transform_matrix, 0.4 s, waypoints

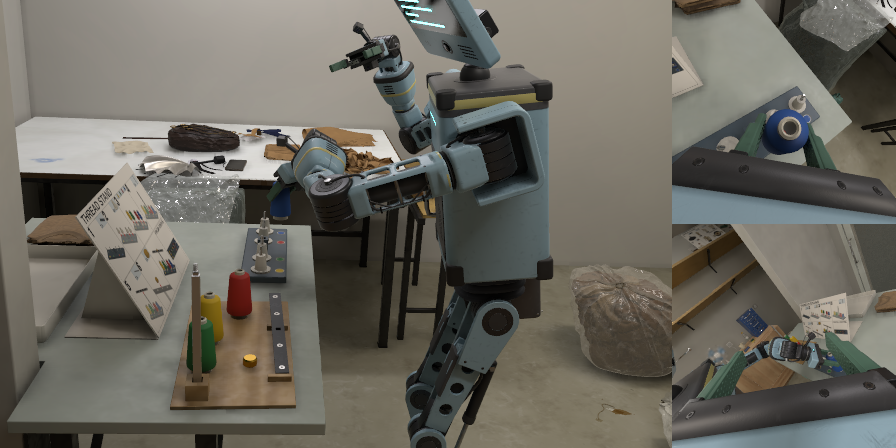R 325 -306 510, 48 87 -13, 77 -49 -41, 110. L 489 -109 170, 51 -41 -76, -62 -78 1, 49. Base. Camera 268 1682 724, 3 -94 -33, -100 -5 5
right matrix: 0.420 0.772 0.477 0.325 -0.093 -0.486 0.869 -0.306 0.903 -0.409 -0.132 0.510; gripper: 0.110
left matrix: 0.596 -0.621 0.509 0.489 -0.466 -0.784 -0.411 -0.109 0.655 0.008 -0.756 0.170; gripper: 0.049
base: 0.000 0.000 0.000

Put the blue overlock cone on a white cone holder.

right matrix: 0.420 0.772 0.477 0.325 -0.094 -0.486 0.869 -0.306 0.903 -0.410 -0.132 0.510
left matrix: 0.566 -0.660 0.494 0.496 -0.491 -0.751 -0.441 -0.164 0.662 0.007 -0.749 0.174; gripper: 0.039
